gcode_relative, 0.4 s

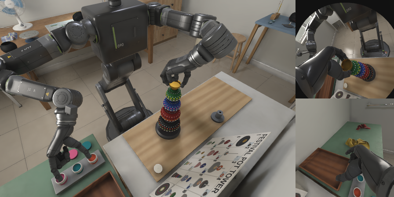R 454 -463 997, 63 10 -77, 13 -99 -2, 58, tips 15 -3 124, 15 97 125, 6 44 74, -10 41 66, -21 39 59. L 450 -21 1117, 0 1 -100, 86 50 1, 40, tips 16 -18 124, 24 -73 126, 7 -73 126, -10 -43 56, -22 -42 50. Base. Camera 749 -382 1515, -55 41 -73, 61 79 -1

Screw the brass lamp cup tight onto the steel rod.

T1 G91 G1 X0.0 Y0.0 Z0.0 A0.0 B0.0 C0.0 S58.6
T2 G91 G1 X0.0 Y-0.1 Z-0.1 A0.0 B0.0 C15.0 S45.6
T2 M100 (thumb) -0.4 8.7 1.0
T2 M100 (index) 0.3 -5.7 0.9
T2 M100 (middle) 0.0 -7.6 0.8
